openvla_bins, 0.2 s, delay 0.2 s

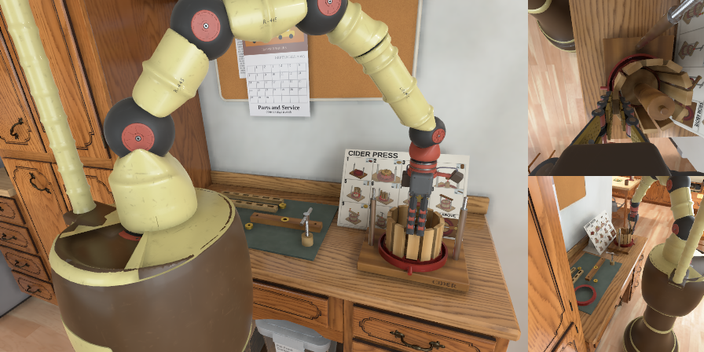R 428 144 917, 8 91 40, 41 -39 82, 11. Base. Camera 699, -9 -92 -39

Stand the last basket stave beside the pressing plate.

128 132 129 128 128 128 14 128 128 128
